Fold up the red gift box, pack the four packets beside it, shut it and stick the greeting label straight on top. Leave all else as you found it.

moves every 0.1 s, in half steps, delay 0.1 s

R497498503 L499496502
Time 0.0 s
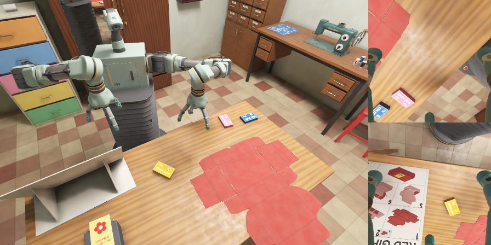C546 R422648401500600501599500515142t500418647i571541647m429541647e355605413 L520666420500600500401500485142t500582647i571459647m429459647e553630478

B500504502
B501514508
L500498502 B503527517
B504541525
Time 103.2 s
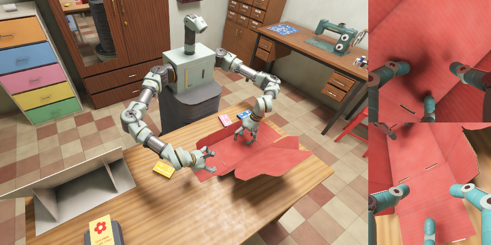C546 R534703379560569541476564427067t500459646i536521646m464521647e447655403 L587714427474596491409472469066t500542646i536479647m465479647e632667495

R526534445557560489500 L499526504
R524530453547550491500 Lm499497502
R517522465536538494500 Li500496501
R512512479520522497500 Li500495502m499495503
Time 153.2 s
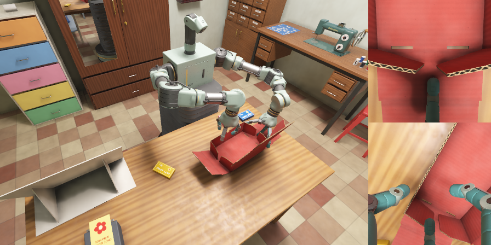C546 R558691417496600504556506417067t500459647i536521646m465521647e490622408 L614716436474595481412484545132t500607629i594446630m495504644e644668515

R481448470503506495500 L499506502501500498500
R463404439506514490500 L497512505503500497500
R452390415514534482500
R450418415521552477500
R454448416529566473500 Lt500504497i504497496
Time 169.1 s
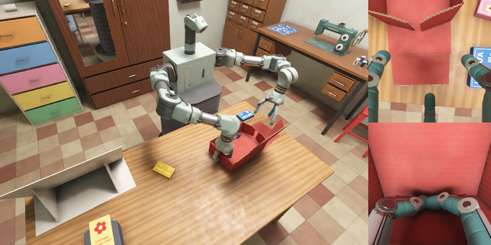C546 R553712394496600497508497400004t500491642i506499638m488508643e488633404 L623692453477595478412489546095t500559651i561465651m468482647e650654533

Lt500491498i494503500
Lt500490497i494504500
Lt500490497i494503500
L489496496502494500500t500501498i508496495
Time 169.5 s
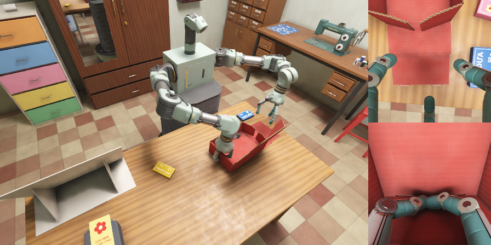C546 R553712394496600497508497400004t500491642i506499638m488508643e488633404 L623692453477595478412489546084t500547648i553469651m465479646e650654533

L475494489507482503500t500496499i504498495
L452490478513466505500i502499496
L428484465519450510500i495503498
L412482457523440511500i491505499
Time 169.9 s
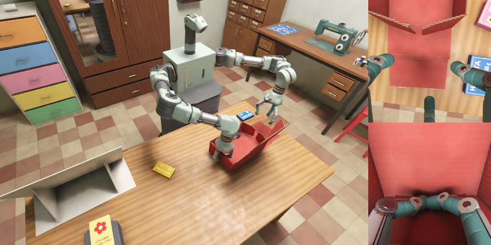C546 R553712394496600497508497400004t500491642i506499638m488508643e488633404 L619692451477595480407485534082t500542647i556468647m465479646e650654530

L403480453525432513500i490506500
L400478451528430514500i489506500
Re504508499 L400478451528428514500i489506500e454506400
L395482446525436513500i490506500
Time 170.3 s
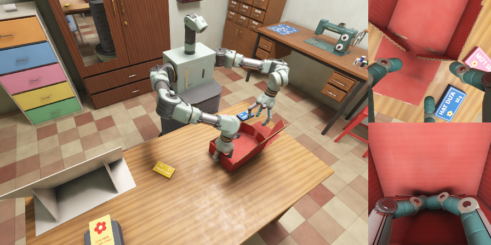C546 R553712394496600497508497400004t500491642i506499638m488508643e488633404 L604689444477596485403476495073t500541647i544475647m465479646e645653516

L386490434521448510500t500496499i497502500m505503499
L401514420514466507500t500500499i498501500m499500500
L438548412t500501500i498501500m499500500
L479588425502492501500
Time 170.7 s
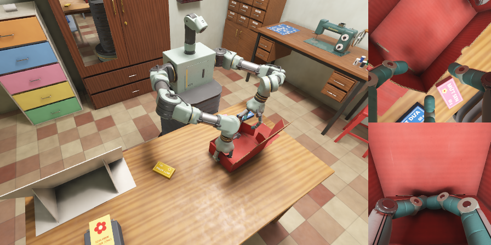C546 R553712394496600497508497400004t500491642i506499638m488508643e488633404 L587689432475596490410473465066t500540646i538478647m466480646e636654498

L500618449
L507622476e487582499
L504606493e494574508
L502578500e494560508
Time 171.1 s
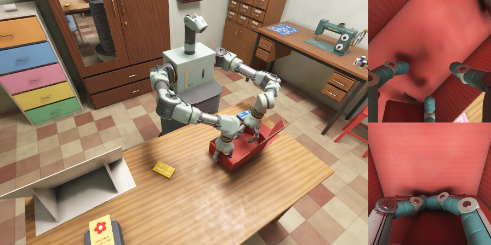C546 R553712394496600497508497400004t500491642i506499638m488508643e488633404 L586707423474596490411473463067t500541647i536479647m465480646e630663491

L500556500
L498536500
L499524502
R498506500
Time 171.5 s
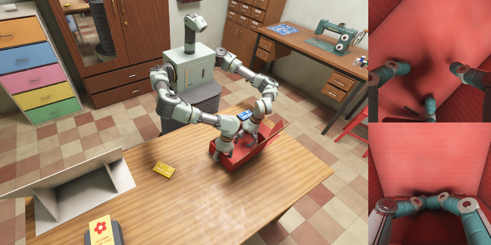C546 R552712394496600497508497400004t500491642i506499638m488508643e488633404 L587714423475596489411473463066t500541647i536481646m464481645e630670493

Lm500498502
Li500497502m500497503
Li500496502m500496503
R498506500500498500500t500512493i487496492m520487487
R501504496501488494500t500504498i495498498m507495497 Li501495502m500495503
R504500491499480488500t500499500i501500500m499500500
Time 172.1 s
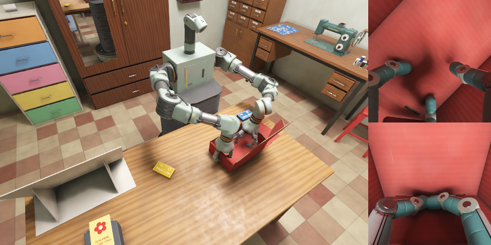C546 R553712394496600497508497400004t500491642i506499638m488508643e488633404 L587714423476596490411474463065t500541647i535482646m464481645e629670492

R504498489494482483500t500498500i502501500m499501500 Li501494502m500495503
R502494489488490482500t500498499i503502500m499503499 Lm500494503
R498488492482498484500t500497499i503502500m498503499 Li501494502
R497484495480502484500t500484502i515511505m487508501 Li501494502
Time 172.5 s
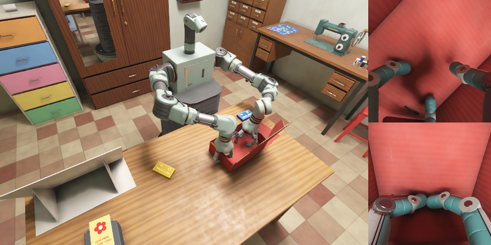C546 R553712392504600494517494402010t500487643i508500639m485509644e484634403 L587714423476596490411474463066t500541647i535481646m464481646e629670492

R495482497480502484500t500472503i523517507m480511503 Li501494502
R495482497480502484500t500469502i523517507 Lm500494502
R498482499480502484500t500483501 Li502493502
R498482499480502484500t500497500i508506501 Lm500494502
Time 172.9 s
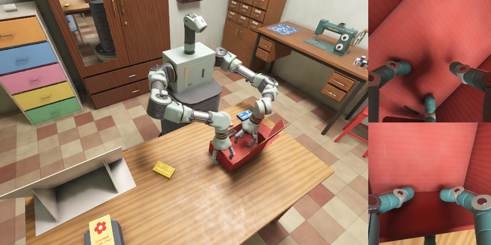C546 R553710391513598483515481403055t500460646i527514645m469519646e478632403 L587714423476596490411474463066t500541647i535480647m464480647e629670492

R498482499480502484500t500504500 Lm500494502
R496482499480502484500m499500500
R496482499480502484500i501501500
R496482499480502484500 Lm500493502
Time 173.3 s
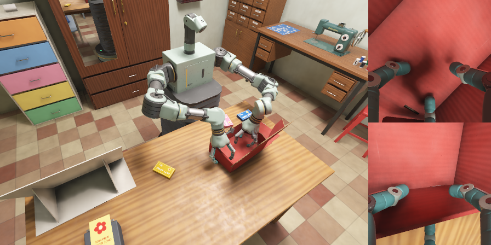C546 R553707390521593471511469406066t500458646i535520646m465521646e473631403 L586714423476596490411474463066t500541647i535480647m464480647e629670492

R496482499480502486500
R496482499478500487500 Li503493501
R496482501478500487500
R496482501478500485500
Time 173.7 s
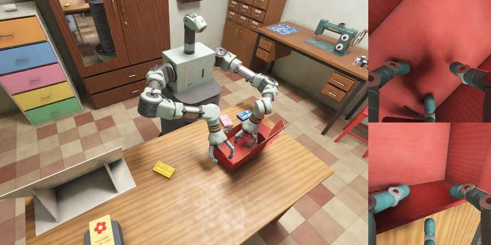C546 R552704390529587461507457410066t500458646i535520646m465520646e469631403 L586714423476596490411474463066t500541647i535480647m464480647e629670492

R496480501480502484500
R496482501482500486500
R496486501488500491500 Lm499493502
R498492500493500496500
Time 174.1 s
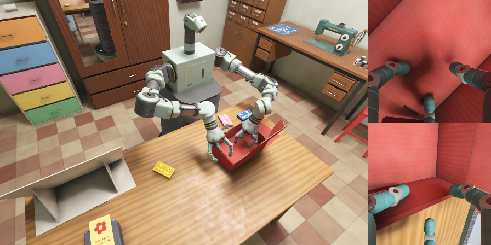C546 R552701390536579450502446416066t500458646i535520646m465520646e466631403 L586714423476596490411474463066t500541647i536479647m465479647e629670492

Rt500501501
hold
Li503493501
hold
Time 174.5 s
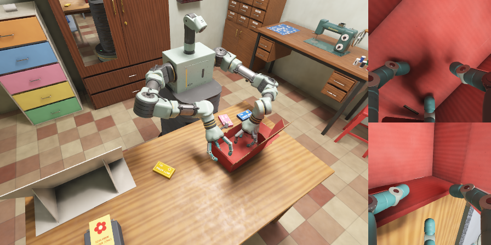C546 R551700390538577448501444417066t500458647i535520646m465520646e465631403 L586714423476596490411474463066t500541647i536479646m465479647e629670492

hold
Lm498493502
R501500498
Rt500502499
hold
R500500500
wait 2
R498500500501504496500t500502500
R496500499503510493500
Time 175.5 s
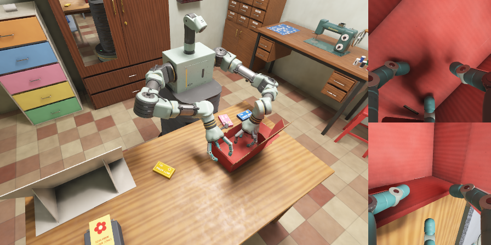C546 R551700389538577448501444417066t500458646i535520646m465520646e465631403 L586714423476596490411474463066t500541647i536479646m465479647e629670492

R493502497506514490500 Lm497493501
R491502498506514488500
R491504498506514488500 Li504493502
R491504498506514488500
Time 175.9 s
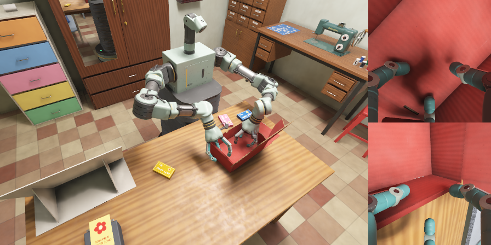C546 R550700389538576448492446416066t500459647i535520646m465520646e464632403 L586714423476596490411474463067t500541647i535479646m464479646e629670492

R491502498506514490500 Lm498494502
R492502500506514490500
R494502499
R496504499
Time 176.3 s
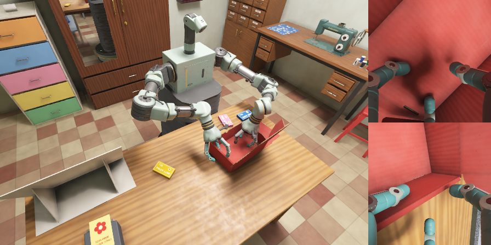C546 R549700389539575447482450415066t500459647i535520646m465520646e462635402 L586714423476596489411474463066t500541647i535479646m464479646e629670492

R498510499 Lm498494503
R498520499499498502500
R498526499 Li505493502
R498528499497496505500
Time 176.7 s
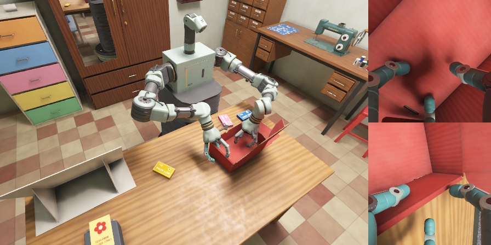C546 R549702389539575447481450415066t500459647i535520646m465520646e462636402 L586714423476596490411474463066t500541647i536480647m465480646e629670492

R497528497497494505500 Lm497493502
R497532497497494507500
R497536495498494509500 Lm496493502
R494538493500494508500i498494501
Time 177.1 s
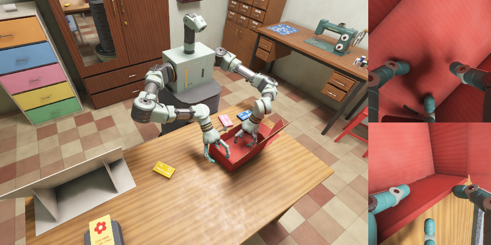C546 R549704389541574446483448416070t500459647i538526646m465520646e462638402 L586714423476596489411474463066t500541647i536479647m465479647e629670492

R494540491500494510500t500503500i498493501m503498500
R494542491501496512500t500507499i492490500m508496499 Lm495493502
R494542491
R492542494504500509500t500506499m505497499
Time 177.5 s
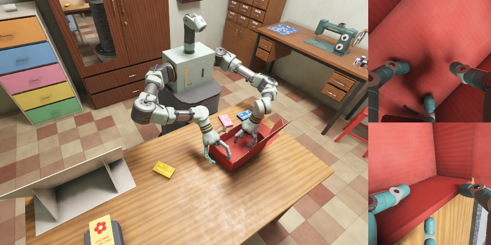C546 R550706389542573446486446417071t500459646i543531646m469518646e462640401 L586714423476596489411473463066t500541647i536479647m465480647e629670492

R492542492 Li503493501m494493502
hold
hold
Lm493492502
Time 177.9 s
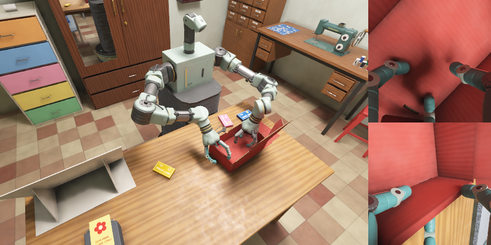C546 R550707389543572446486446417069t500461646i544534645m472516645e462641401 L586714423476596489411473464066t500541647i537480647m466480646e629670492

hold
Rt500503500i489485501m499500500
Rt500502500i490486501m498501500 Lm492492502
Li502492501
R494524491t500501500i491486501m498501500
R497502495t500502500i490486501 Lm491492502
R503474497i489485501m501500500
R511448502507500513500t500504499i487485501m502499500
R517428504513494522500t500507498i489489500 L499512504
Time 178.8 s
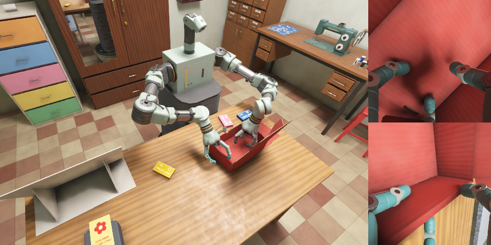C546 R550706389541573446486447417070t500459647i543531645m470517645e462639401 L586714423475596490411473463066t500541647i535479646m464480646e629670492

R525414502524488533500t500506499m502499500 L495490505499498502500i504493501m494492502
R530420507541492536500t500496501i501500501m493504501 L493460506499496502500i505493501
R534438521556510530500t500494501i503501501 L493426506
R529462534555524518500 L495410505i501502500m500501500
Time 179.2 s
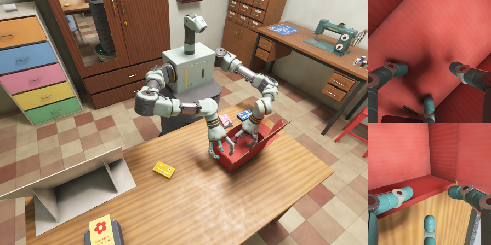C546 R553695389531585457497455411057t500463646i533520646m471517646e467627404 L586713423475596490411473462073t500541647i537474647m460474648e629669492

R515480529537522510500t500499500 L495434505498498500500i498506500m505506499
Li498506499m506507498
hold
hold
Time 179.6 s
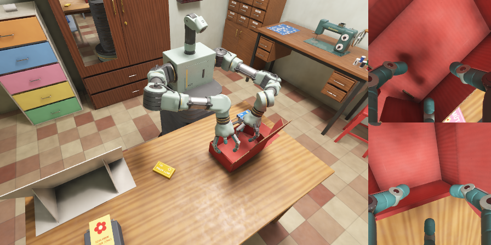C546 R556690393520595476490478403066t500459647i536521646m465520646e475623405 L585702423475596489412473461070t500541647i537478647m462477647e630662491

R506498519520522499500 L503452503500500498500m501501500
R515500538541544499500 L510412506496502493500
R522502550559564499500 L526396515488508476500
R523506554566570499500 L543418527480516459500
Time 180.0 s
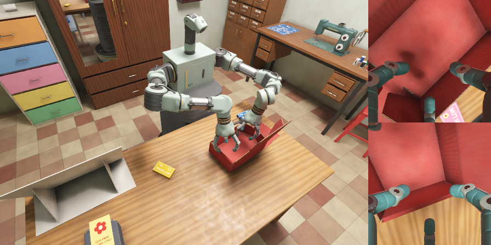C546 R557690396518597483480487403066t500459647i536521646m465520646e476624405 L586696423476596488412473462067t500541647i536479646m464479646e630658491

R522516552566570499500 L558446538473520445500
R521534546560564501500 L565462542469524437500
R517576529543546500500 L567470542469524437500
R512610509 L562476539471522439500e528462549
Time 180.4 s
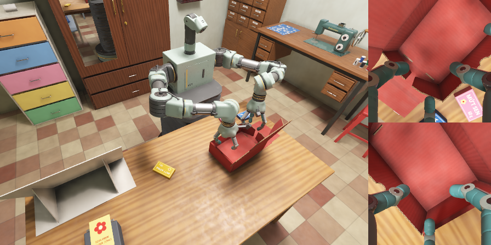C546 R561693405517598513444520419066t500459647i536521646m465520646e480631404 L595685428501597477404494473067t500541647i536479646m464479647e635644497

R508618500 L551480533476518450500e522472542
R504598499 L536486524483514463500
R500570500 L522490515491508478500
R498550500 L512494506
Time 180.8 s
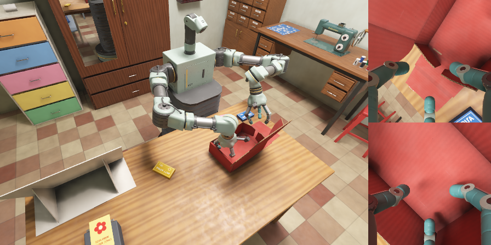C546 R563710406518596521436528429066t500459647i536521646m465520646e482644402 L605681433526589461404521483067t500541647i536479646m464479647e639638505

R498530500 L516500490
L529506473
Rm500503502 L544514461
Ri500503502 L556516456
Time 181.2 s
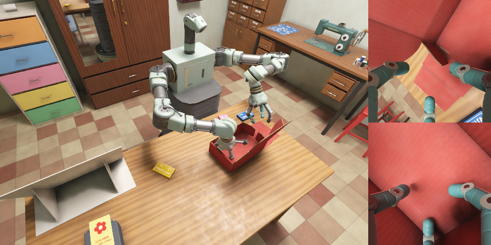C546 R562714406519596520436527428065t500459647i536519645m464518645e483647402 L608681433530587460405525484067t500541647i536479646m464479647e639638506

R499522504m500504503 L558516458
Ri501504502m500505503 L560516459
Ri502505502m501506503 L556520458
Ri502505502 L553524455
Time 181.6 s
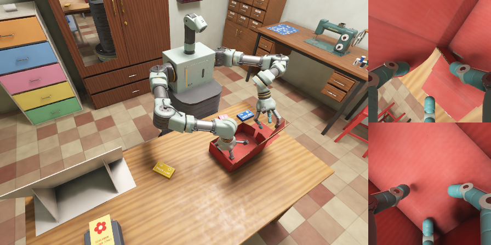C546 R563714406518596519436527428065t500459647i535518646m464518645e483646402 L617684426529587460404525484067t500541647i536479646m464479647e640641506

Ri502506502m500507503 L543528455i500499501
Rm500507503 L536526459
Ri502506502 L522518472
Rm500507503 L509508488
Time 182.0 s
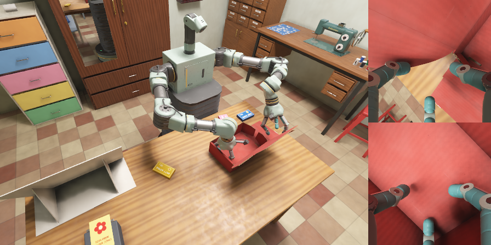C546 R563714406518596520436526428065t500459647i535519646m464519646e483646402 L625688419529587460405525484066t500541647i535480646m464479647e639644504

Ri502506502m500508503 L492496510
L476486530
Ri503506502 L459478553i502499500e511490520
Ri503507502m500508503 L446472568
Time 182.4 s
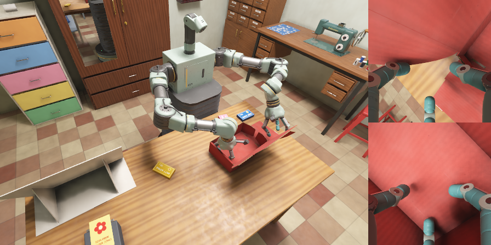C546 R563714406518596520436526428066t500459647i535520646m464519646e483646402 L625689419530587460405525484066t500541647i535479647m464479647e640645504

L447474566i501500500
Rm499508503 L459478553
L476486530
Rm499509502 L489494515
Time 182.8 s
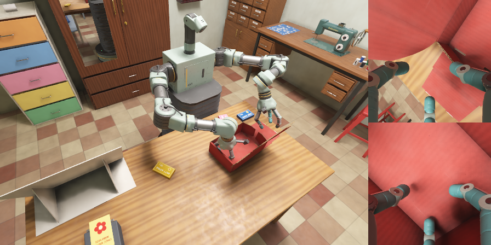C546 R563714406518596520436526428066t500459647i535520647m465520647e483646402 L617684429530586459405525484067t500541647i536479647m464479647e641642508

hold
hold
Rm499509502
Ri504507501
hold
Rm498509502
L500498498
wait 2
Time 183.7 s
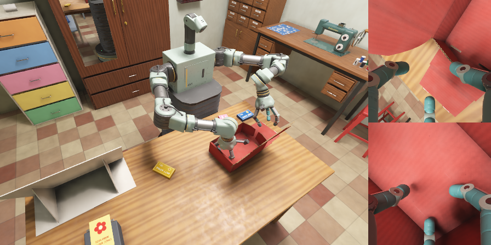C546 R563714406517596520436526428066t500459647i535521647m465520647e484646402 L616684431530587460405525484067t500541647i536479647m464479647e641641509

L511502522
Ri505507501 L525504546500500502500
Rm498510501 L539508569498496511500
L539512573499488523500
L528516551499480539500
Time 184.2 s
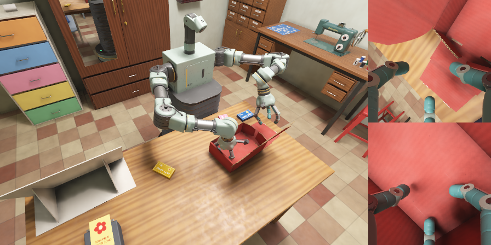C546 R563714406518596520436527428066t500459647i535521646m465520647e484646402 L619684437529587460404524484067t500541647i536479647m464479647e644642515

L513516522500472551500
Ri505506502 L501516498499468560500
Rm497509502 L497516488500466564500
L497518486500466564500
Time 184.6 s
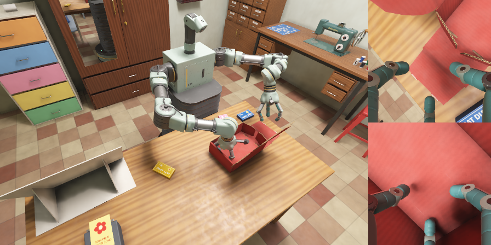C546 R563714407518596519436526428067t500459647i535521646m464521646e483646402 L622687443511591461404499470067t500541647i536479647m464479647e648649525

Rm497509503 L495518487498466564500
Ri506506502 L495518489498466564500
L495518489498466564500e498572519
L495520489498466564500
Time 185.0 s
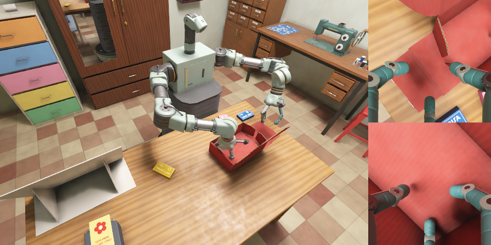C546 R563714407518596520435526428067t500459647i535521646m464521646e483646402 L621690441485590460419465453067t500541647i536479647m464479647e649658528

L495520487498468562500
Ri506505502 L493520487498466562500
L491520486498468562500
L477528479499468558500
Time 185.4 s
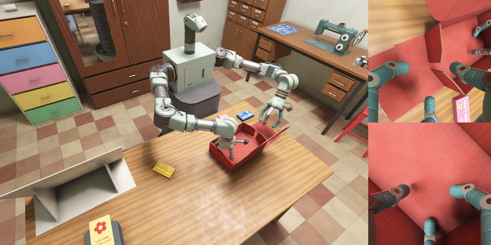C546 R563714407518596520435526428066t500459647i535521646m465521646e483646402 L619693439462580454447440441067t500541647i536479647m464479647e648670532

L460536468500474551500
L428538455499480533500
L404534448498486517500
L391522445495486503500
